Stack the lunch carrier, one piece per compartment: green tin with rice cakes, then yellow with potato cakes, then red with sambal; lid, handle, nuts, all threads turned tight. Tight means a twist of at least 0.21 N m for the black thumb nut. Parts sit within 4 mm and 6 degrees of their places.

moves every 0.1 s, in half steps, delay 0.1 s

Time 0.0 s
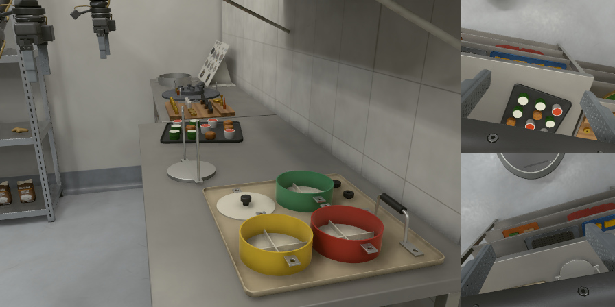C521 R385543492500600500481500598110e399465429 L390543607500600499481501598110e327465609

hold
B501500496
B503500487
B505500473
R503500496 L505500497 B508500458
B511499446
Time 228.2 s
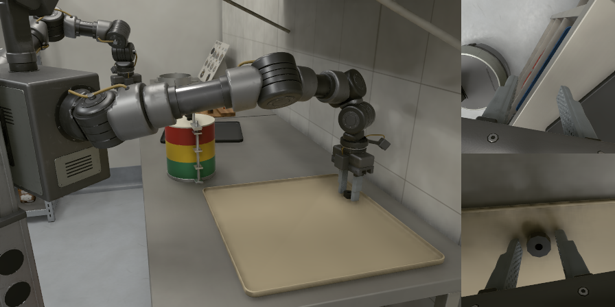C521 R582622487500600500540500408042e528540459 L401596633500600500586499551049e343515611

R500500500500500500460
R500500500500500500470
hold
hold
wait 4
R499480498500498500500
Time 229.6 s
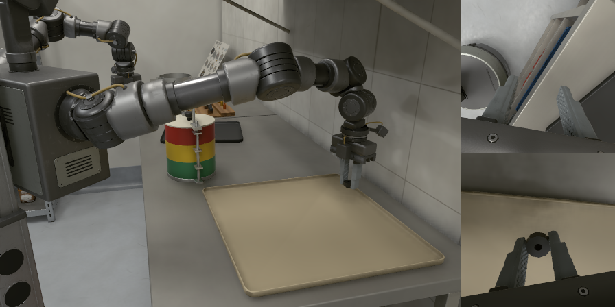C521 R581613487500600500559500419026e526535459 L400597633500600500586499551049e343515611

R433460514498450501500
R409456519499454503500
R399454522501456502500
R397456523501454502500
R395458524501454502500
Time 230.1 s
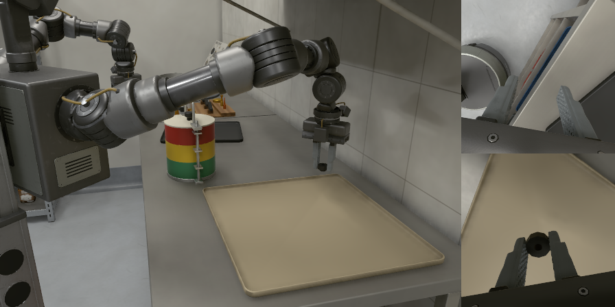C521 R562603491500600500587500451026e523526446 L400596633500600500586500551049e343515611

R395458524499454503500e482468473
R395456524499454503500e480460483
R393454523499454503500e479458490
R395454524501456502500e481464494
R397456523501456502500e480464501
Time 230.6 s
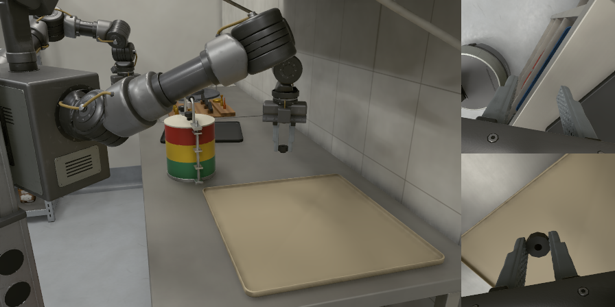C521 R535592497500600500600500490026e519518439 L400596633500600500586500551049e343514611

R397458523499456503500
R395458524499454503500
R395456524499454503500
R394456525501454502500
R395456524501456502500e468450525
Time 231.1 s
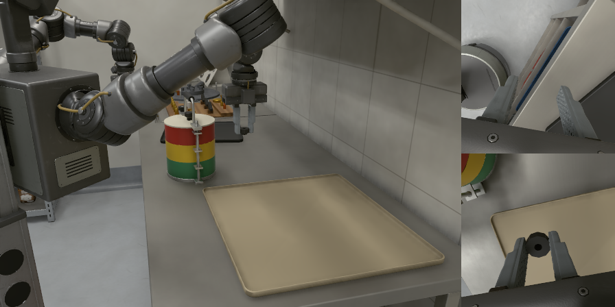C521 R509581503501600500595500530026e514508441 L401596633500600500586500551049e343515611

R395456524499456503500e464446527
R400458524499456503500e463450530
R410462521499460503500
R432472516499470503500
R453480513499480503500
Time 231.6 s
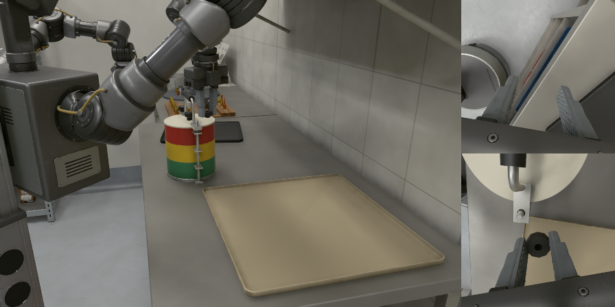C521 R485571508501600500578500563026e505496447 L400597633500600500586500551049e343515611

R475490508
R490496503501498502500
hold
hold
hold
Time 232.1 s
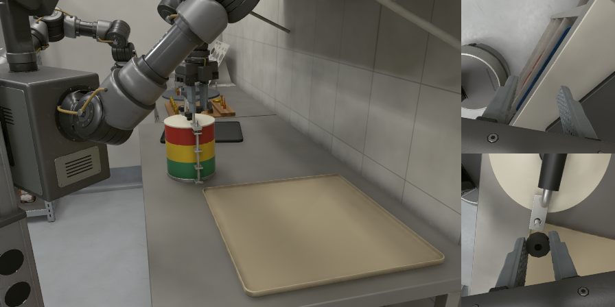C521 R481569509500600500574500567026e503494449 L401596633500600500586499551049e343515611

R496512506
R492524511
R492528511
R495524507
hold
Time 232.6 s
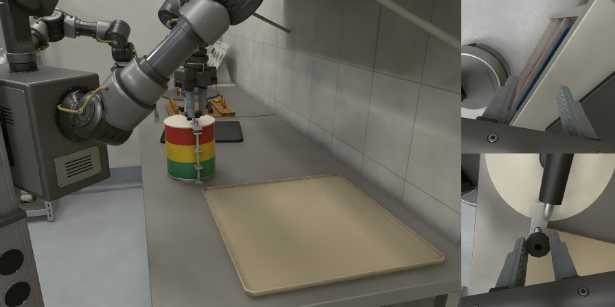C521 R480573511500600500574500567026e504495452 L401597633500600500586499551049e343515611

R499504498502498499500
R499500498
hold
hold
R500502500
R500504500497502499500
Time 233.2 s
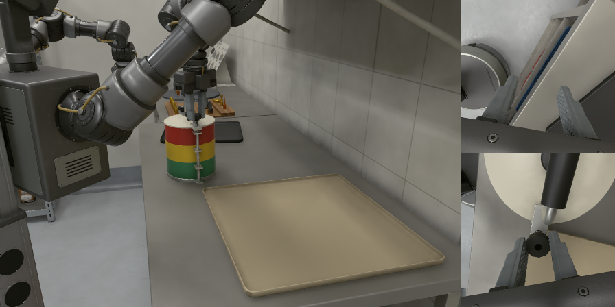C521 R479574511500600501573500568026e505495453 L401596633500600500586499551049e343515611

R500506500
R500508500
R500510500
R500510500
R500510500
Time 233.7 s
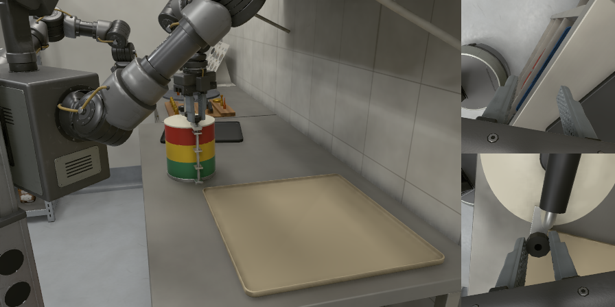C521 R479576511500600499574500567026e505496454 L400597633500600500586499551049e343515611

R500510500
hold
R500504500
hold
hold
R500500500
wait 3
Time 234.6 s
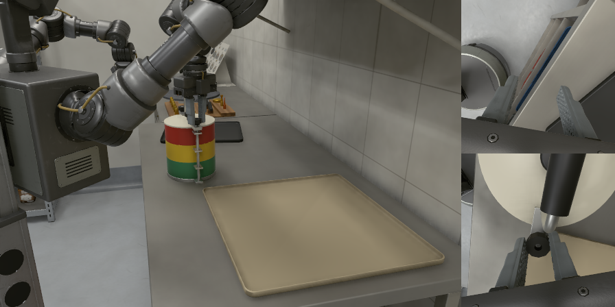C521 R479578511500600499574500567026e506497455 L401597633500600500586499551049e343515611

R500502500500540500506
R500504500500580500500
R500504500500600500500e500498500
R500504500500602500500
R500504500500604500500
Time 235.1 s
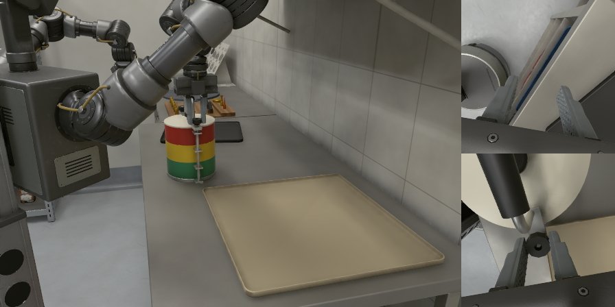C521 R479578511500600499598500521027e506497455 L401596633500600500586499551049e343515611

R500504500500602500500e497500499
R500504500500602500500
R500504500499588498510
R498504501500516500505
R498504501500440500500e499498503
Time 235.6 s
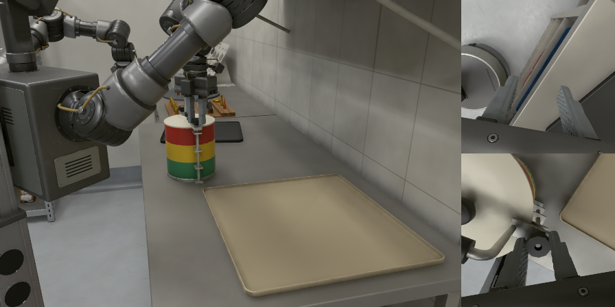C521 R479578511500600499583499444027e506496455 L400596633500600500586499551049e343515611

R500502500500394500500
R500498500500382500500
R499498498500382500500e502502499
R500500500500384500500
R500500500500384500500e500500500
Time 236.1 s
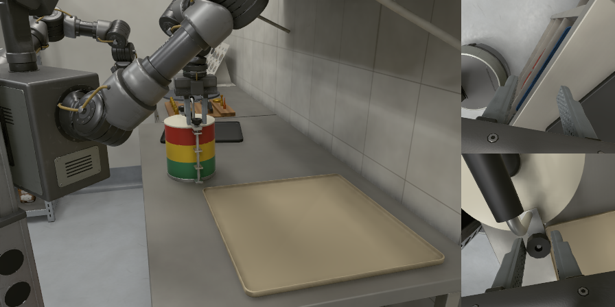C521 R479578511500600500594500533032e506497455 L401596633500600500586499551049e343515611

R500500500499384503500
R500500500498384501500e500500500
R500500500500390500500
R500498500500428500500
R501496497500478500492
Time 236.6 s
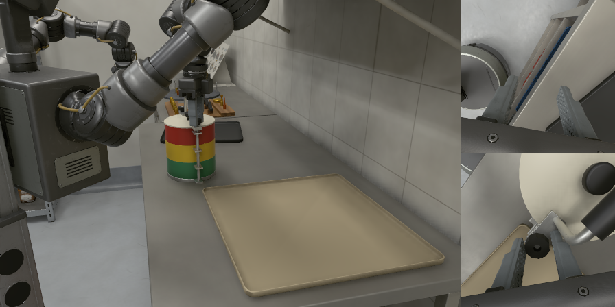C521 R479578511500600499524500597032e507497455 L401597633500600500586499551049e343515611

R502498499500542500500e497496495
R500498500500588500500
R500500500500614500500
R498500501500618500500e499496498
R498500501500618500500
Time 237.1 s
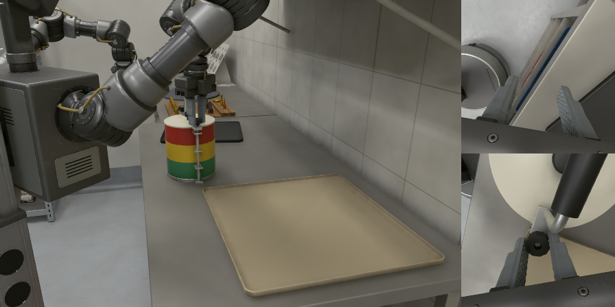C521 R480578511500600499579501561026e507497455 L401596633500600500586499551049e343515611

R499500503499618498500 L500500500
R501500502499616498500e496496500
R501498502501618497500
R501498502501616497500
R501498502502604499506e499498498
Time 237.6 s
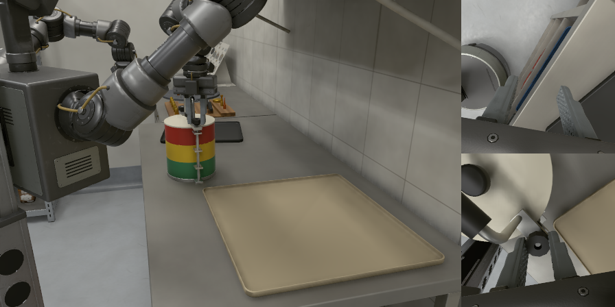C521 R479578511500600499596500473026e506496455 L400596633500600500586499551049e343515611

R501498502500526500500
R500500500500442500500
R500500500500392500500e500500500
R500500500500384500500
R500500500500382500500
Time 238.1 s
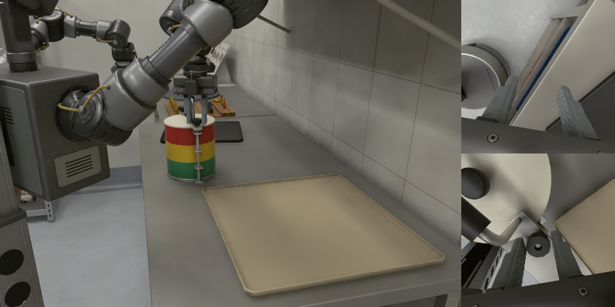C521 R480578511500600499600500492032e506497455 L401596633500600500586499551049e343514611

R499500498500384500500e502502499
R500500500501382502500
R500500500499384503500e499500498
R500500500498382501500
R500500500500398500492
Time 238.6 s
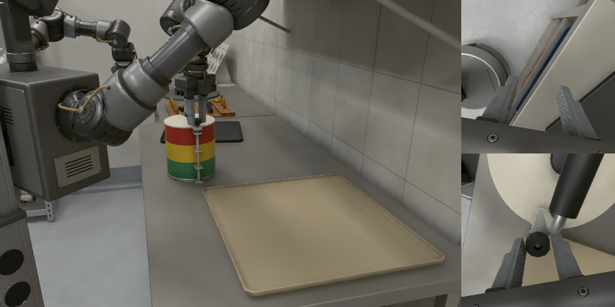C521 R480578511500600499559501581032e507497455 L401596633500600500586499551049e343515611

R500500500500472500500
R500500500500558500500e498496496
R500500500502606499500
R500500500499616498500
R500500500499618498496e497496499
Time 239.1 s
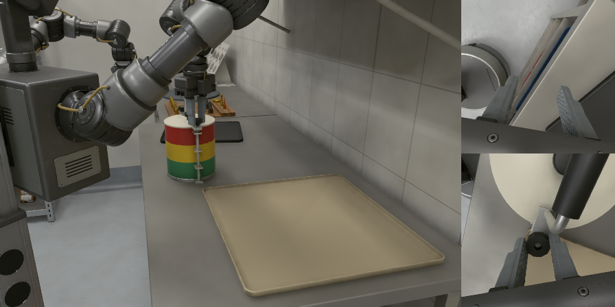C521 R479578511500600499579500562027e507497455 L401596633500600500586499551049e343515611

R500498500500620500500
R500498500502618499500
R500498500500616500500e497496499
R500498500499616498500
R500498500499602498510
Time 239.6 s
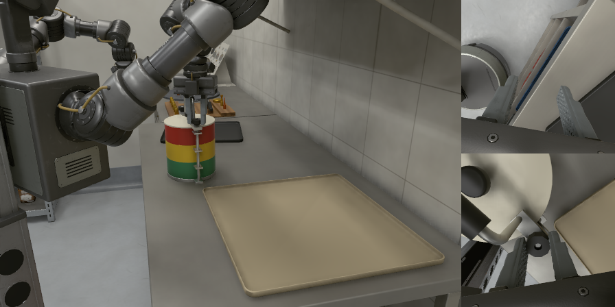C521 R479578511500600499596500473027e506497454 L401596633500600500586499551049e343515611

R500498500500524500505e497498499
R500498500500440500500
R500498500500392500500
R500500500500384500500e500500500
R500502500500384500500
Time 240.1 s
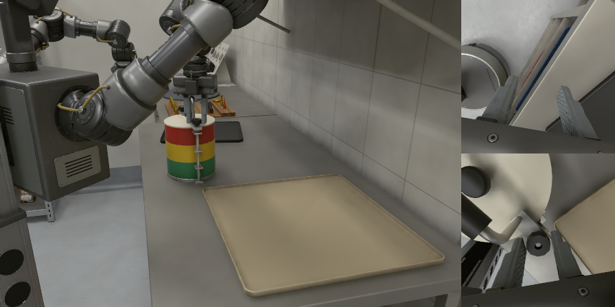C521 R479578511500600499600500492032e506497455 L401596633500600500586499551049e343514611

R500500500500384500500
R500500500501384502500e502502499
R500500500501382502500
R500500500500382500500
R499500498500396500492e501502502
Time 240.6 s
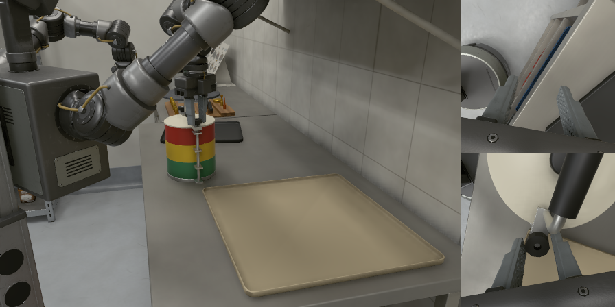C521 R480578511500600500558500582032e506497455 L401596633500600500586499551049e343514611

R500500500500474500500
R500498500500558500500
R500498500500608500500e496496500
R500498500500618500500
R500498500499618498495
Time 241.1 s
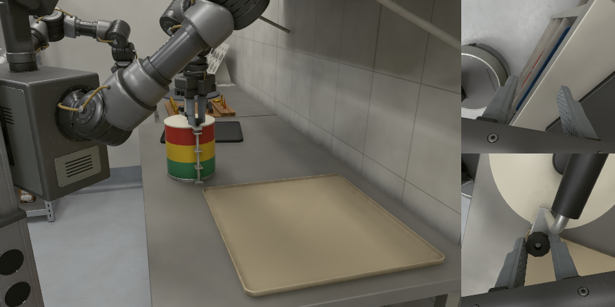C521 R479578511500600500572500569027e507497455 L401596633500600500586499551049e343514611

R500498500499616498500e496496500
R500498500500616500500
R500498500500618500500e496496497
R500498500499618498500
R500498500499612498500
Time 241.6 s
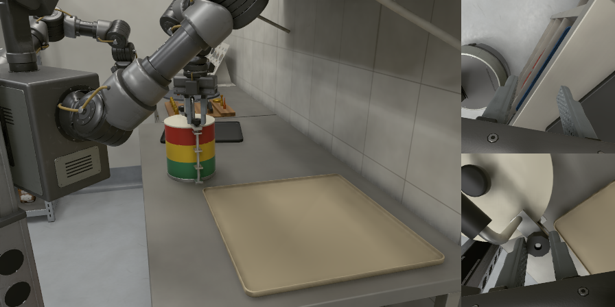C521 R479578511500600499596500473027e506497455 L401596633500600500586499551049e343515611

R500498500499572498500e495496498
hold
hold
R500498500500500500500
hold
R500498500500476500510
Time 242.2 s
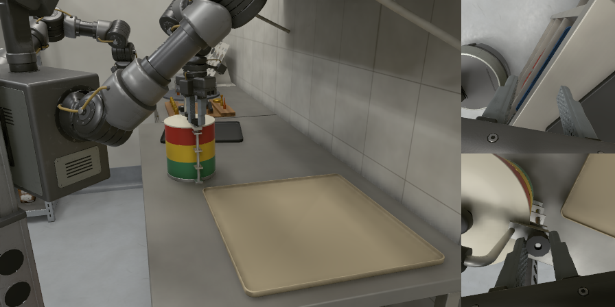C521 R479578511500600499577500436027e506496454 L401596633500600500586499551049e343515611

R500498500500432500505
R500498500500398500500e503500501
R502500499500384500500
R500500500500382500500e500500500
R500500500501382502500
